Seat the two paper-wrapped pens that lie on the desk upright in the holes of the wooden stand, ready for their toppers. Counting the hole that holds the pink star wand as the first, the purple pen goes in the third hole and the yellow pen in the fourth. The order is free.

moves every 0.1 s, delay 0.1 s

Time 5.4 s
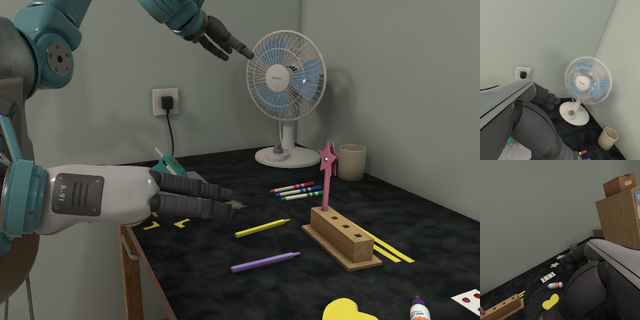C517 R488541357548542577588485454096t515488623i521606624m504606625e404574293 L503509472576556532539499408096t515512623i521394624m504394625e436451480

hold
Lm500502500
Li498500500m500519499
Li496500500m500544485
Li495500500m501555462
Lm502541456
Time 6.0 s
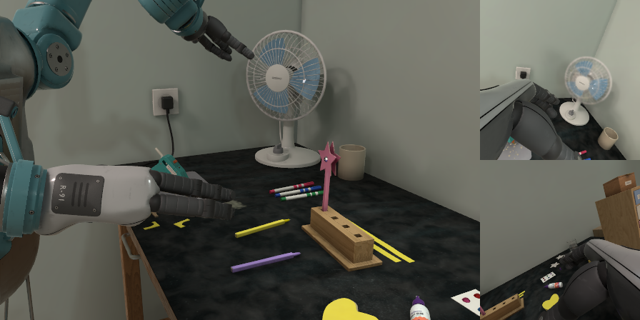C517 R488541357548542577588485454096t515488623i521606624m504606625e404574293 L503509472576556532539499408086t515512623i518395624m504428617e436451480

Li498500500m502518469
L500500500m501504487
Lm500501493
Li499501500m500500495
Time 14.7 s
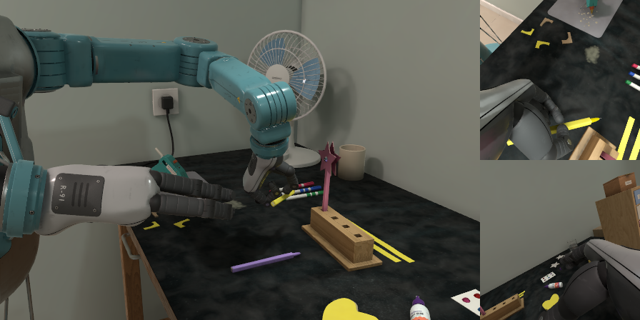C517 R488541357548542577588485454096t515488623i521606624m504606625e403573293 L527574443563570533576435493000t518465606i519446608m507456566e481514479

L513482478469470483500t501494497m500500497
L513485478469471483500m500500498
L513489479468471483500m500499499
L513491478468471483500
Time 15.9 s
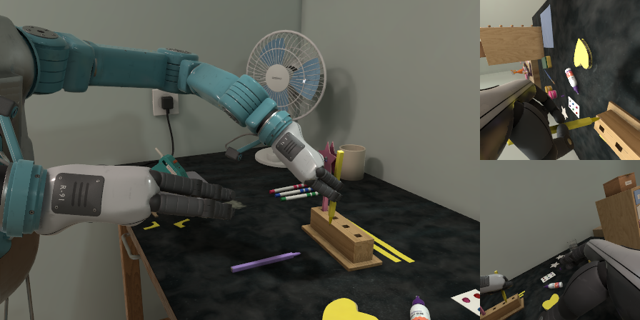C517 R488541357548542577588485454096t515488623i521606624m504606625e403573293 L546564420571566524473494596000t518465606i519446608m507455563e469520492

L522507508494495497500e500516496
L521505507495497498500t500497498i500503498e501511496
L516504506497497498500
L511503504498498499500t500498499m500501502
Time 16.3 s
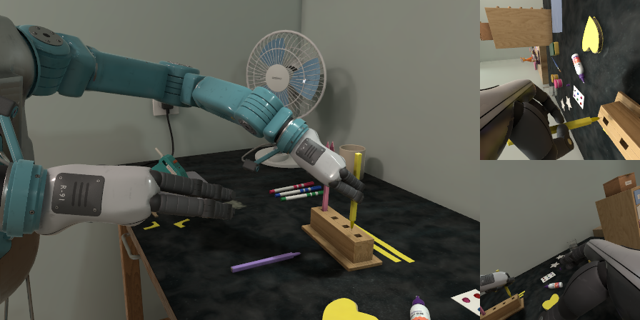C517 R488541357548542577588485454096t515488623i521606624m504606625e403573293 L555567422572566523466503594000t518465606i519446608m507455563e469527490

L507502502499499499500m500501503
hold
hold
hold
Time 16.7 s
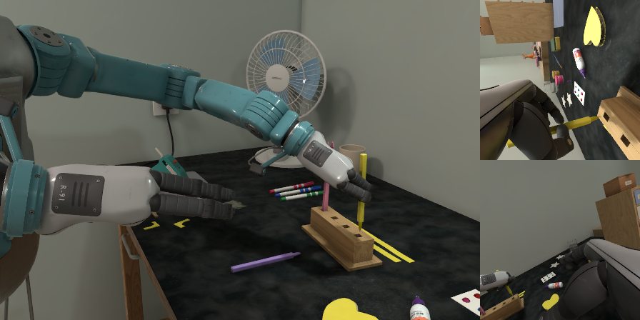C517 R488541357548542577588485454096t515488623i521606624m504606625e403573293 L558567423572565524465505594000t518465606i519446608m507456566e470528490

L500503500501500501500e500505498
L500506500503500502500e501507497
L500509500e501507496
L500512500501500501500e500508497
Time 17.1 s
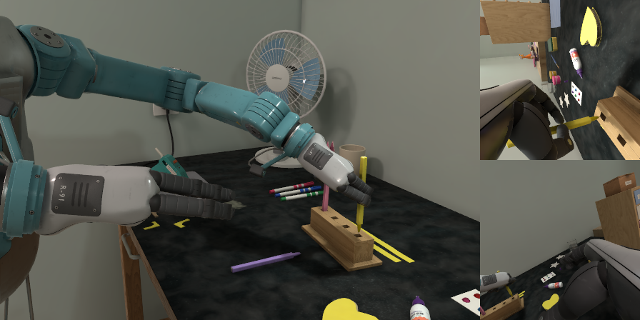C517 R488541357548542577588485454096t515488623i521606624m504606625e403574293 L558569423571566525465502594000t518465606i519446608m507456566e470529489

L500512501e499509498
L500513500e498510498
L500512500e498509497
L500512500e498509497
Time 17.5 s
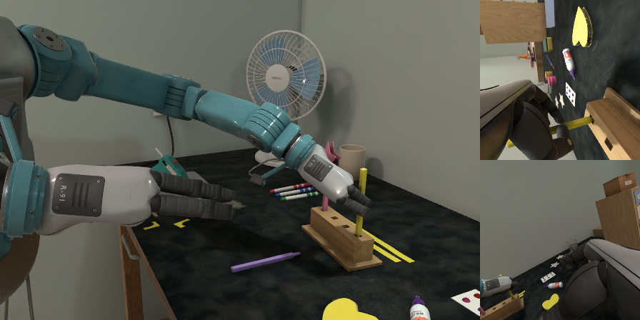C517 R488541357548542577588485454096t515488623i521606624m504606625e404574293 L558574423571566525465502594000t518465606i519446608m507456566e470533488

L500512500e499509497
L500511500e498509498
L500508500e498508498
L500505500e498507498
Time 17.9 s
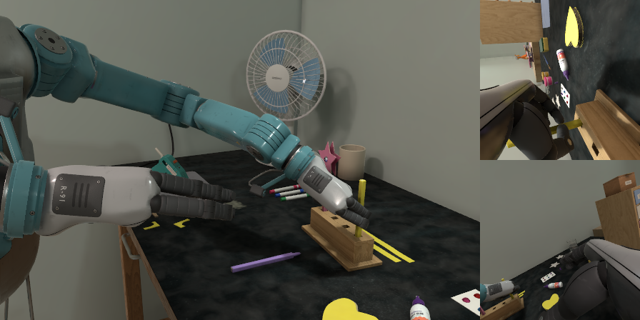C517 R488541357548542577588485454096t515488623i521606624m504606625e403574293 L558579423571566525465502594000t518465606i519446608m507456566e469537487

hold
hold
L499501500i500502499m500500501
L498501499t500499500i500501500m500500501e498504499
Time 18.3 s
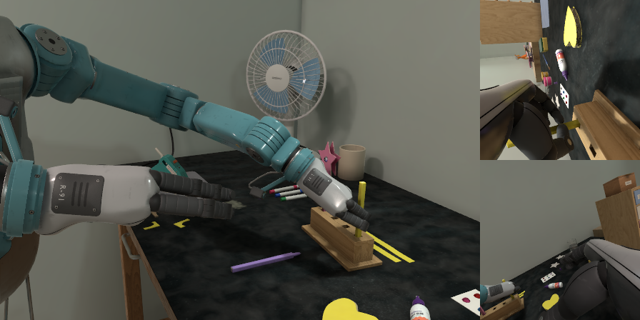C517 R488541357548542577588485454096t515488623i521606624m504606625e403574293 L558580423571566525465502594000t518465606i519446608m507456566e468539486

L498501499t500501500i500499500m500500499e497506499
L498501499t500502500m500500499e498506499
Lt500503500i500497500e498505499
L499499500t500506501i499492500m500501503
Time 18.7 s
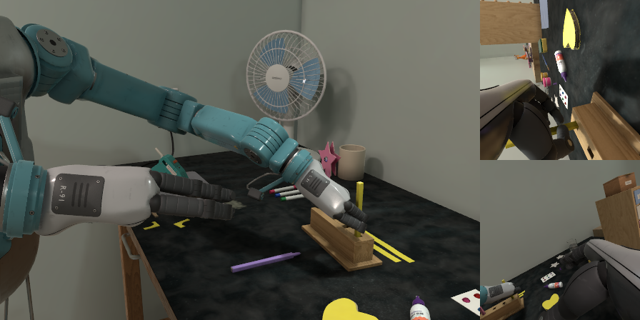C517 R488541357548542577588485454096t515488623i521606624m504606625e403574293 L557580423571566525465502594001t518467606i519445608m507456566e467541486

L499499500t500503500m500500506
Lt500501500m500500506
Lt500499500m499500505
Lt500499500
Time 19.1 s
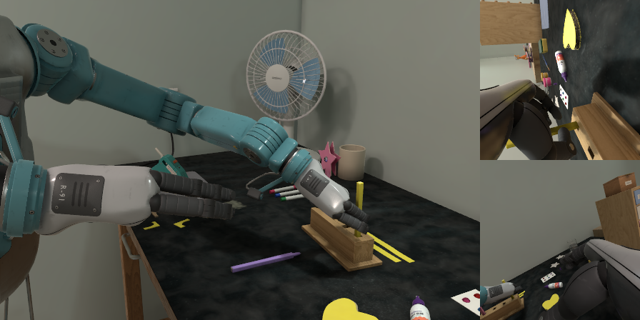C517 R488541357548542577588485454096t515488623i521606624m504606625e403573293 L557580423571566525465502594008t518470606i518437608m507456571e467541486

Lt500502500i500497500m500500502
L497498499t499506501i499494500e498504500
L493496497i499495499e496506501
L487494495501501501500t499503500e495505502
L482491494503502501500t500501499e494503503
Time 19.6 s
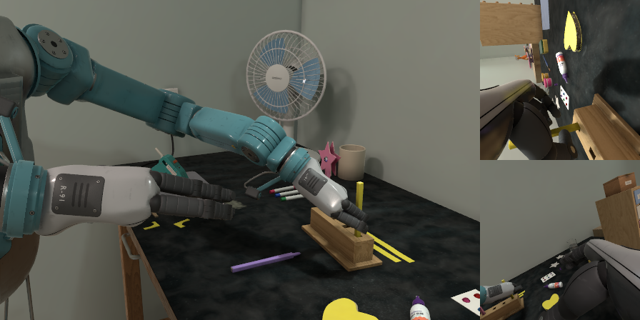C517 R488541357548542577588485454096t515488623i521606624m504606625e403574293 L555579422571566525465502594015t517474607i517432608m507457574e466542486

L479491495508507503500e497498504
L479491496514513506500
L481494497521519509500
L483497499526524511500
